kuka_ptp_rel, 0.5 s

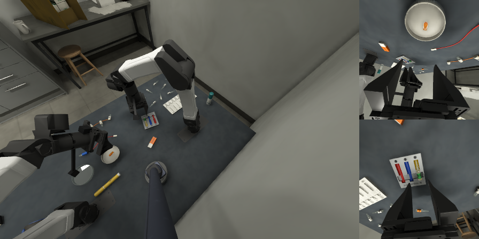R joints 32 12 105 64 89 50, 284 -117 63, -3 1 -100, 30 95 0, 42. L joints 38 -21 130 39 69 -25, 245 100 100, 17 -58 -80, 94 34 -5, 75. Camera -110 -43 628, 37 -32 -87, -66 -75 0

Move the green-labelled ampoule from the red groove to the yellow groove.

R: PTP_REL {A1 -0.10, A2 -0.98, A3 -5.62, A4 6.66, A5 0.00, A6 -0.14}
R: GRIP(45.4)
